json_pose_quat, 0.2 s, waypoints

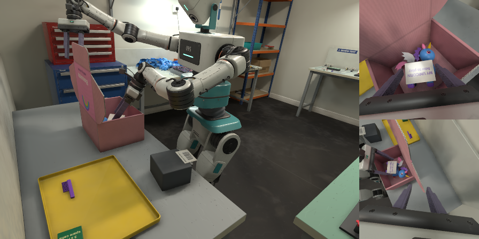R 640 -234 336, 15 34 -93, 92 -40 0, 50. L 498 -18 98, 53 -13 -83, -30 -95 -4, 109. Base. Camera 649 922 519, -42 -81 -42, -90 43 6
{"right": {"position": [0.640, -0.234, 0.336], "rotation": [0.104, -0.822, -0.537, -0.159], "gripper": 0.050}, "left": {"position": [0.498, -0.018, 0.098], "rotation": [0.026, 0.946, -0.148, 0.287], "gripper": 0.109}, "base": [0.000, 0.000, 0.000]}

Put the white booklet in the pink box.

{"left": {"gripper": 0.111}}
